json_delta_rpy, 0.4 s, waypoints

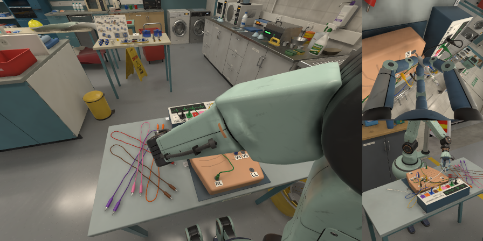R 410 80 122, 62 -44 -65, 61 -24 75, 11, tips 0 -20 147, 10 3 146, -11 0 145. Base. Head -13 46. Camera 56 192 587, 68 -16 -72, -22 -97 0

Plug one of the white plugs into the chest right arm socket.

{"arm": {"position": {"x": 11.7, "y": -20.2, "z": -15.9}, "rotation": {"roll": -4.2, "pitch": 1.2, "yaw": 0.2}, "grip": 0.00, "thumb": {"thumb_x": 0.0, "thumb_y": -0.2, "thumb_z": 0.1}, "index": {"index_x": -15.4, "index_y": -3.3, "index_z": -8.1}, "middle": {"middle_x": 15.3, "middle_y": -0.4, "middle_z": -7.8}}, "base": {"forward": -0.1, "left": 0.0, "turn_left": 0.0}, "head": {"pan": 0.1, "tilt": 0.0}}
